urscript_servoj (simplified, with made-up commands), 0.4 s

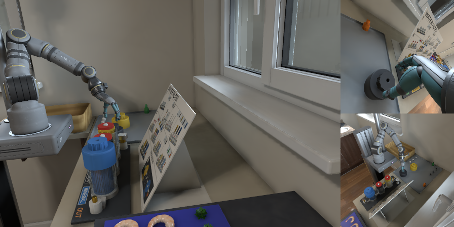R joints -115 47 -82 135 19 32 68, 362 116 110, 0 0 -100, 70 -71 0, 70, tips 12 -2 104, 18 80 105, 4 81 105. Torso joints 561. Base. Camera 484 -1009 449, 12 95 -29, 99 -14 -5
servoj([-1.9997, 0.8231, -1.4286, 2.3635, 0.3295, 0.5591, 1.1908])
rq_move(33)
set_thumb([0.012, -0.002, 0.104])
set_index([0.018, 0.080, 0.105])
set_middle([0.004, 0.081, 0.105])
set_torso([0.561])
set_base([0.000, 0.000, 0.0000])

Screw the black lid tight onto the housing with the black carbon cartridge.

servoj([-1.9835, 0.8240, -1.4130, 2.3674, 0.3342, 0.5434, 1.1886])
rq_move(32)
set_thumb([0.013, -0.002, 0.104])
set_middle([0.003, 0.082, 0.106])
